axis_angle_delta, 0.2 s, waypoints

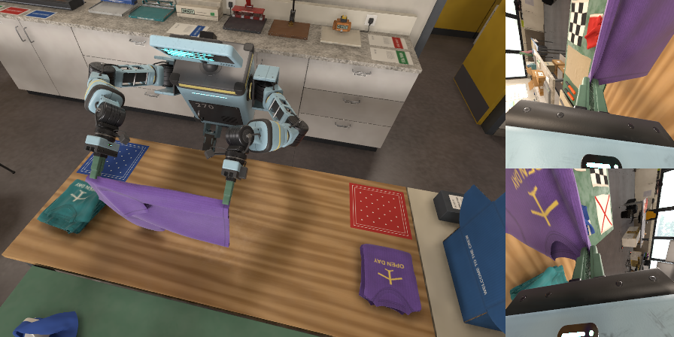R 756 -197 1150, 82 0 -58, 58 0 82, 4. L 755 247 1149, 81 -1 -58, -58 0 -81, 4. Base. Camera 1240 407 1865, -66 -11 -74, -21 98 4

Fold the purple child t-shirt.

right position: 2.0 0.4 1.5; rotation: 0.00 -1.00 0.00 4.0; gripper: 0.6
left position: 1.9 0.4 1.6; rotation: 0.00 -1.00 0.00 4.0; gripper: 0.5
base: 0.0 0.0 0.0
